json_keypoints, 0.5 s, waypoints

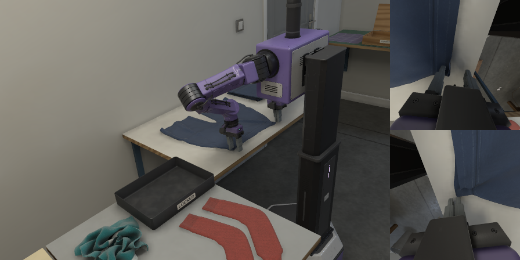R 212 -149 23, -12 0 -99, 99 -1 -12, 5. L 212 228 21, -13 0 -99, -99 1 13, 46. Base. Camera -743 1337 900, 66 -59 -46, -70 -71 -10
{"right": {"points": [226.1, -149.3, 142.1, 198.9, -149.4, 24.5, 224.2, -149.6, 21.4]}, "left": {"points": [227.5, 227.4, 139.7, 179.6, 228.1, 24.9, 244.9, 227.6, 16.5]}, "base": [0.0, 0.0, 0.000]}

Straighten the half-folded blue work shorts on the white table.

{"right": {"points": [225.4, -146.0, 159.8, 203.4, -146.1, 41.0, 231.1, -146.3, 39.2]}, "left": {"points": [237.7, 229.0, 159.2, 193.3, 229.1, 43.0, 258.8, 228.9, 36.6]}, "base": [0.2, 0.0, -0.001]}
